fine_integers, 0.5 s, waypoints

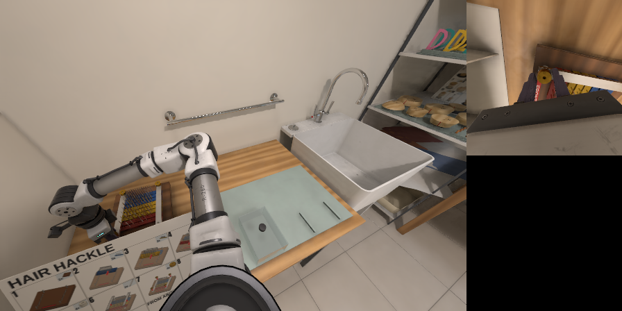R 558 369 827, 0 0 -100, 82 57 0, 32. Base. Camera 253 -15 1414, 74 -14 -66, -18 -98 0
55796,36890,82654,-14628,-27797,-38,3187,0,0,0

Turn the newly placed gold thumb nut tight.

55773,36888,82664,3201,-31211,0,3187,-9,-11,1
